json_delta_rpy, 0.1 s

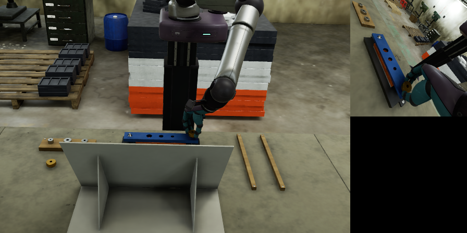R 535 26 77, 0 0 -100, -84 -54 0, 24, tips 15 27 124, 24 66 125, 7 67 125, -10 43 56, -22 42 51. Base. Camera 1648 -76 771, -87 3 -49, 1 100 4

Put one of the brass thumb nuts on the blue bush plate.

{"arm": {"position": {"x": -0.3, "y": 0.1, "z": 0.1}, "rotation": {"roll": 0.0, "pitch": 0.0, "yaw": -6.7}, "grip": 0.10}}
